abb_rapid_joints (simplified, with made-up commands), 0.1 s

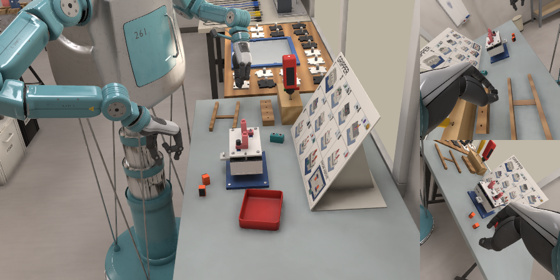R joints 16 75 -42 127 68 -41 -12, 332 -251 952, 0 0 -100, 57 82 0, 18, tips 15 24 125, 15 70 126, 6 43 74. L joints -34 45 12 133 64 -60 -18, 254 269 930, -12 -15 -98, -79 61 0, 1, tips 14 -36 125, 15 -60 126, 7 -44 69. Torso joints 412. Base. Camera 1004 -1034 1599, -49 71 -51, 85 52 -9
T_ROB_R: MoveAbsJ [16.4,74.7,-41.9,126.7,67.9,-41.2,-11.7], v10, fine, tool0;
T_ROB_R: g_MoveTo 17.7;
T_ROB_R: Set_thumb [14.8,23.8,124.7];
T_ROB_R: Set_index [15.4,69.8,125.7];
T_ROB_R: Set_middle [6.2,43.2,74.0];
T_ROB_L: MoveAbsJ [-33.7,45.2,12.3,132.6,64.4,-59.7,-17.6], v10, fine, tool0;
T_ROB_L: g_MoveTo 1.4;
T_ROB_L: Set_thumb [14.1,-35.5,124.5];
T_ROB_L: Set_index [15.5,-59.9,125.9];
T_ROB_L: Set_middle [6.7,-43.9,68.9];
Set_torso [411.8];
Set_base [0.0,0.0,0.0];

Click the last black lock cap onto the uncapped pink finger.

T_ROB_R: MoveAbsJ [16.4,74.6,-42.0,126.5,68.0,-41.0,-11.9], v10, fine, tool0;
T_ROB_R: g_MoveTo 17.9;
T_ROB_R: Set_thumb [15.0,23.5,124.7];
T_ROB_R: Set_index [15.3,70.0,125.7];
T_ROB_L: MoveAbsJ [-25.8,41.3,2.2,128.3,65.3,-61.3,-14.9], v500, fine, tool0;
T_ROB_L: g_MoveTo 0.0;
T_ROB_L: Set_thumb [16.1,-38.5,123.5];
T_ROB_L: Set_index [16.0,-56.4,125.0];
T_ROB_L: Set_middle [6.5,-43.8,69.6];
Set_base [0.1,0.1,0.0];
